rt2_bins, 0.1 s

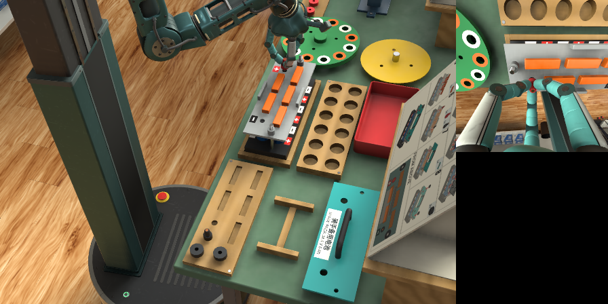R 359 186 116, -6 -5 -100, -59 -80 8, 7, tips 0 -10 151, 11 6 151, -11 6 151. Base. Camera 563 -1014 1114, -21 64 -74, 97 22 -8

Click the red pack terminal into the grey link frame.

0 128 128 127 128 128 128 255 128 128 128 128 128 128 128 128 128 128 128 128
